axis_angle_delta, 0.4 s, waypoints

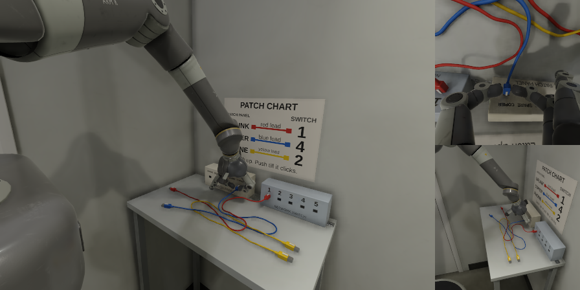R 764 188 56, 42 13 -90, -17 98 6, 16, tips 0 -21 158, 30 103 173, 0 18 161, -30 96 175. Camera 126 -241 421, 75 62 -23, 64 -77 1

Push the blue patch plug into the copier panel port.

position: -1.0 0.0 -1.0; rotation: 0.93 0.11 -0.36 7.3; gripper: 1.8; thumb: 0.0 -0.1 0.0; index: 0.0 2.0 -1.5; middle: 0.0 0.2 -0.1; ring: 0.0 2.5 -1.5
